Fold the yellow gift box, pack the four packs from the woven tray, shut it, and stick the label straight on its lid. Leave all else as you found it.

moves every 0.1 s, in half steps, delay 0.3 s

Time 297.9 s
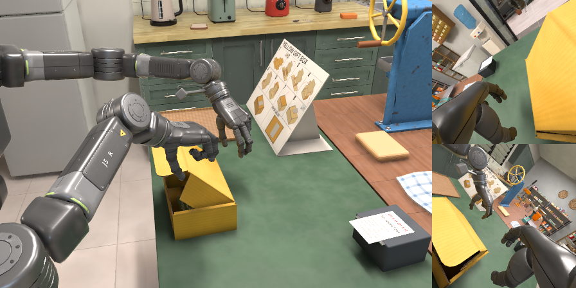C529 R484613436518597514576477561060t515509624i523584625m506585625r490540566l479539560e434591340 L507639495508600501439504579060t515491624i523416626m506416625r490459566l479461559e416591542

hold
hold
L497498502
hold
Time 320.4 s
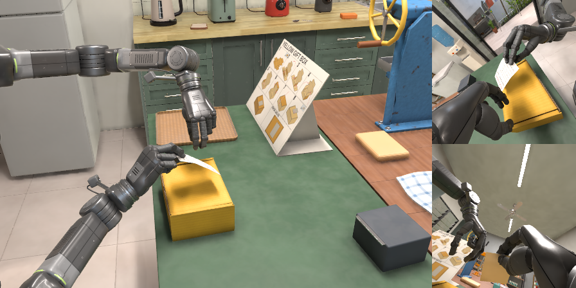C529 R472626464576522562523403506000t513541623i523549625m504552625r489543556l478542551e412637356 L481632495500600500460500592030t515476624i524431625m506431626r490460566l479461560e404591548

R500506500505504501500
R499520503515508505500m500488493
R499530505523508507500
R500534504525510506500
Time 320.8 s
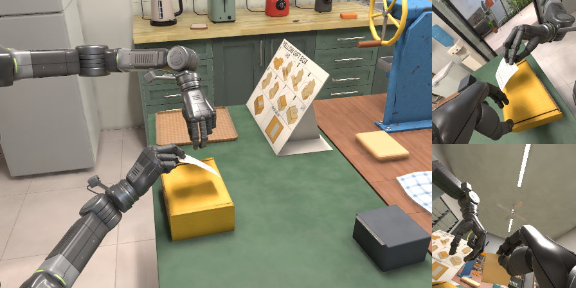C529 R472626464576522562523403505000t513541623i523548625m505552625r489543556l478542551e412637356 L481632495500600500460500592030t515476624i524431625m506431626r490460566l479461560e404591548

R500526504519508505500t506527488m503486492
hold
R499500498m502487493
Rm498489494
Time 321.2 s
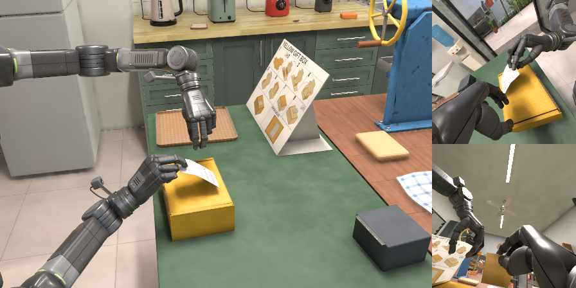C529 R473632465579516559527405489000t513540623i523548625m502551624r489543556l478542551e408642362 L481632495500600500460500592030t515476624i524431625m506431626r490460566l479461560e404591548

hold
Rm500487493
R497498499
R496496500m498489494
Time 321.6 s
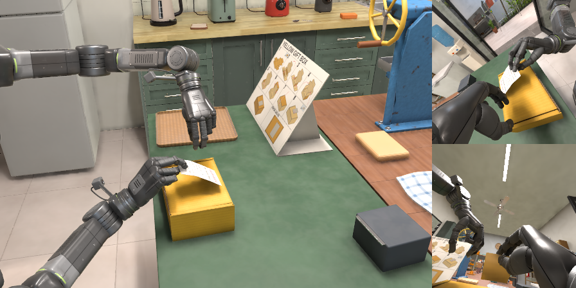C529 R473633465579515559528405487000t513541623i523549625m505552625r489543556l478542551e407644364 L481632495500600500460500592030t515476624i524431625m506431626r490460566l479461560e404591548

hold
hold
hold
R495512496508508502500 L513506462
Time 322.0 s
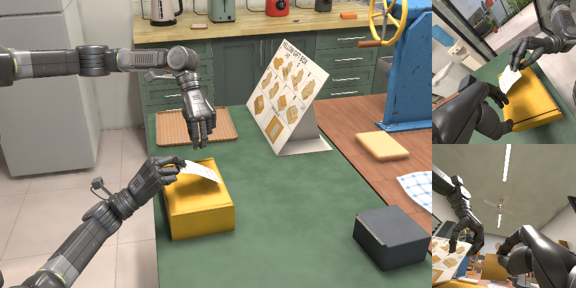C529 R473633465579515559528405487000t514541624i523548625m509552625r489543556l478542551e407644364 L481632495500600500460500592030t515476624i524431625m506431626r490460566l479461560e404591548

R493524492514514503500e485516525 L526516426
R494526494510512506500t506528485i495481489m496487492 L531522407
R497520495501504506500t506526487i495482490m496488493 L530518413
R495520499500500507500m496488493 L527520416502500499500
R493522497498500508500 L523524428e532502444
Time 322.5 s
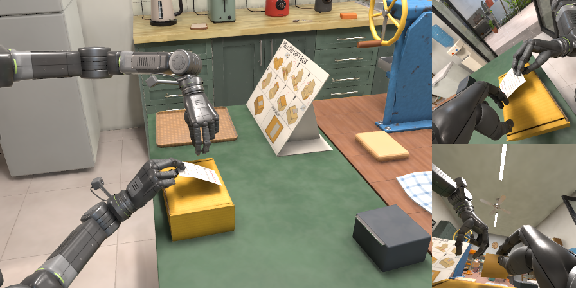C529 R472635464582513556529406481000t514541623i523548625m509552625r489543556l478542551e405645367 L484634487500600499460500592030t515476624i524431625m506431626r490460566l479461560e408592543

R492522498498500508500m502487492 L513532455
R492518498497500507500 L504532484
R493510500 L499524498
hold
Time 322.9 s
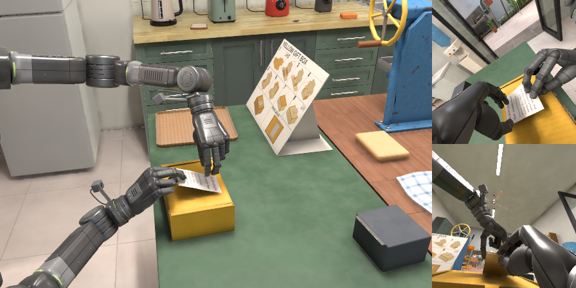C529 R471640464582517554533408479000t513541623i523548624m504552625r489543556l478542551e404647367 L490639470499600500461499592030t515476624i524431625m506431626r490460566l479461560e415593530

hold
hold
hold
hold
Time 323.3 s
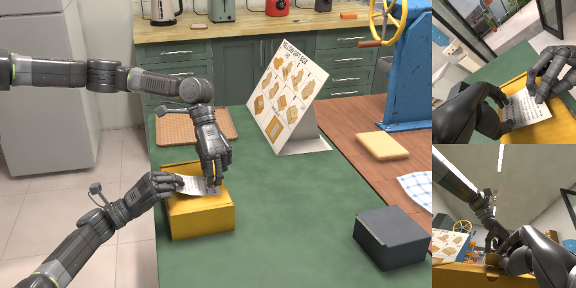C529 R470643464582520554536409480000t513540623i523548624m501551624r489543556l478542551e402647367 L491644468500600500460500592030t515476624i524431625m506431626r490460566l479461560e416595528

L496496500
hold
hold
hold
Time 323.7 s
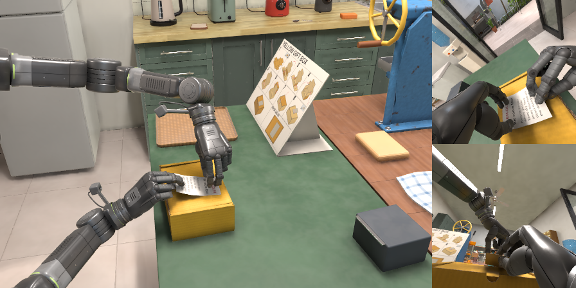C529 R470643463582520554536409481000t513540623i523548624m502551624r489543556l478542551e402647367 L491644468500600500460500592030t515476624i524431625m506431626r490460566l479461560e416595528

R497498499497496499500t506522491i496484492m504490494
R497496499495494499500t505517494i496486493m504492496
R498496497493494497500t504514495i497489494m502494497
R496496498493492497500t503511496i497490495m499499499
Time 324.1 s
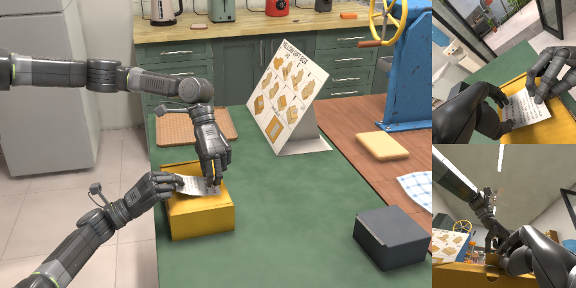C529 R470643463581521554536409481000t513540623i523548624m502551624r489543556l478542551e402647367 L490644468500600500460500592030t515476624i524431625m506431626r490460566l479461560e416595528

R496496498492492498500t503510497i498492496m499498499
R496496498492494498500t503509497i500493497
Rt503508497
Rt503507498
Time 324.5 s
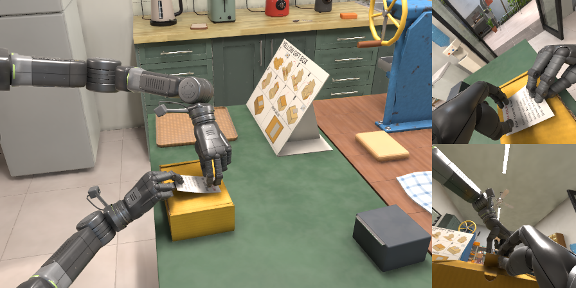C529 R470643463579522558535407487000t514540624i521549624m507553625r489543556l478542551e403646364 L490644468500600500460500592030t515476624i524431625m506431626r490460566l479461560e416595528

Ri498494498
Ri498495498
hold
Rt503507498
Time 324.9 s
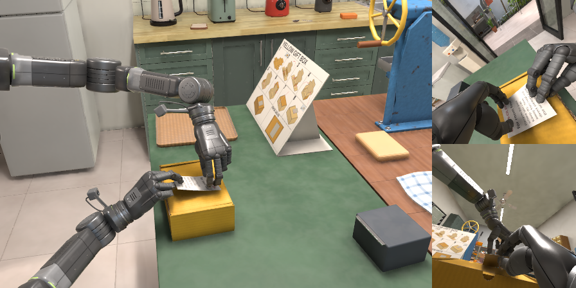C529 R470643463578523558535407491000t514539624i523548624m506553625r489543556l478542551e404645362 L490644468500600500460500592030t515476624i524431625m506431626r490460566l479461560e416595528

R498498501 L498500501
R498498501503502501500 L498504501
R497498502503506501500 L498508501
R495500503503508501500i499495498 L500508500
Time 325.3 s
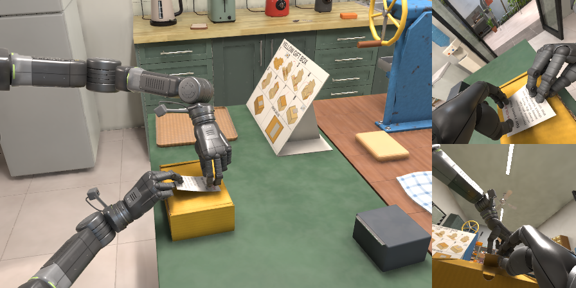C529 R470643463578523558535407491000t514539624i523549625m506553625r489543556l478542551e404645362 L490644468500600500460500592030t515476624i524431625m506431626r490460566l479461560e416595528

L500508500
R498498501 L497510499
L497512499
L497514499500500500500
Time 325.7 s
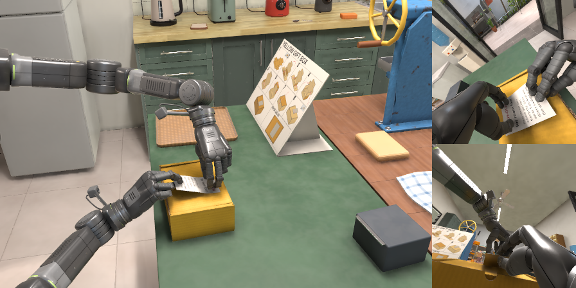C529 R470643463580523556535407487000t514539624i523549625m506553625r489543556l478542551e403646364 L491646469500600500460500592030t515476624i524431625m506431626r490460566l479461560e416596528

R498498501 L498514501
Lt500499501m500498501
L497514502
Lm500497501
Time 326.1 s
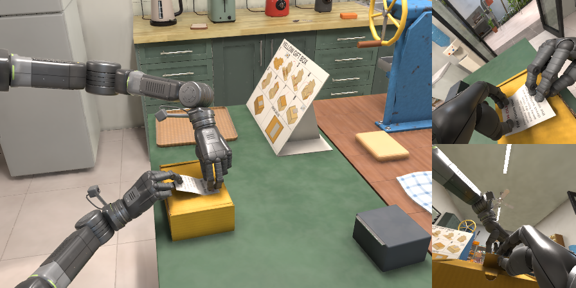C529 R470643463580522555535407487000t514539624i523549625m506553625r489543556l478542551e403646364 L491647468501600500460501592030t515476624i523431625m506432625r490460566l479461560e416597528

Lt501499500
Rt502503499i499497499m500499499
Rt501500500i500499500m500499500 Lt501500500m500497501
Rt500499500i500501500m500501500
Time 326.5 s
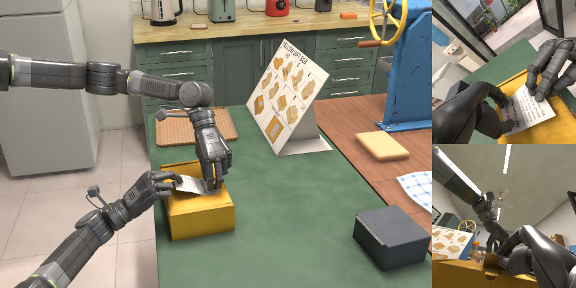C529 R470643463580522555535407487000t514539624i523549625m506553625r489543556l478542551e403646364 L491647468500600500460500592029t515476625i524431625m506432625r490460566l479461560e416597527

Rt500498500i500502500m500502500
Rt500498500i500503500m500503500
Rt501497500i500503500m500504500
Rt501492500i500510500m500508500r500498504l501498503 Lm500496501
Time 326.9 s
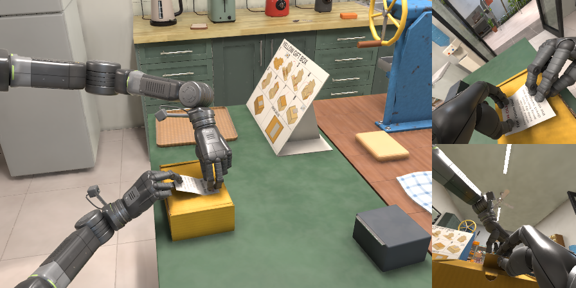C529 R469643463580522556535407487000t514538624i523550625m506553625r489543556l478542551e403646364 L491647468500600500460500592030t515476624i524431625m506432625r490460566l479461560e416597527

Rt502491500i500510500r500499503l500499503
Rt502491500i501508500r500498507l501498506 Lm500496502
Rt503493500r500500504l500499503
R494498501t503495501r500500504
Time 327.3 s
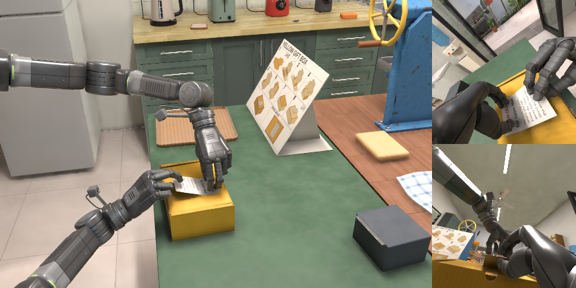C529 R469643463580522556535407487010t513533624i523556625m506560625r490542558l478541552e403646364 L491647468500600500460500592030t515476624i524431625m506431625r490460566l479461560e416597527

R485498498t503496501r500500502l500500502
R475498496r500500502
R469498495t504499500r500500502e489500490
R466496490t504500500l501500502e490498483
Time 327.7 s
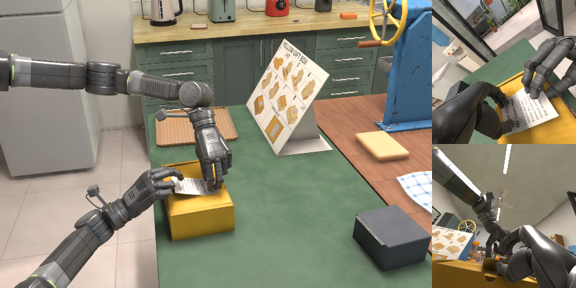C529 R469643463580522555535407487020t513527624i524562625m507562625r490541563l478540556e403646364 L491647468500600500460500592030t515476624i524431625m506431625r490460566l479461560e416597527

R470492485497498502500t504501500r500499501
R479484473491494505500t503503500 L495506503t497500500
R488476456488490507500t502504500r500499501 L489492502t496501500
R498472434486488508500t499496499i500508500m500508500 L474484495
